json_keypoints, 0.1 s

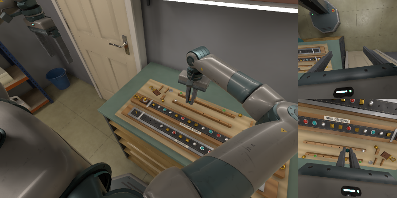R 624 -177 87, 1 -1 -100, 8 100 -1, 14. L 401 398 334, 0 0 -100, 0 100 0, 128. Base. Camera 118 -285 666, 54 39 -74, 51 -86 -8
{"right": {"points": [622.6, -176.3, 206.7, 622.4, -194.2, 86.8, 625.0, -160.0, 86.6]}, "left": {"points": [401.7, 398.4, 453.8, 401.4, 472.0, 333.5, 401.2, 324.0, 334.1]}, "base": [0.0, 0.0, 0.000]}

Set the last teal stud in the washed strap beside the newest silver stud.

{"right": {"points": [566.2, -140.3, 206.0, 565.3, -150.6, 86.0, 566.8, -130.6, 86.0]}, "left": {"points": [401.7, 398.6, 453.5, 401.4, 472.1, 333.3, 401.2, 324.1, 333.8]}}
